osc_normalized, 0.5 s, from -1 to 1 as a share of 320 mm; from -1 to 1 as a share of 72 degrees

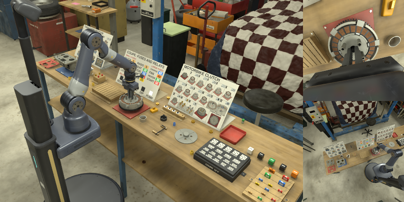R 459 -38 91, -1 0 -100, 0 -100 0, 10. Base. Camera -592 -1245 1099, 60 58 -55, 70 -72 0

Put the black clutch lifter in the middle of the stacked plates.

[0.001, 0.001, -0.006, -0.005, -0.002, 0.000, 0.54, 0.000, 0.000, 0.000]
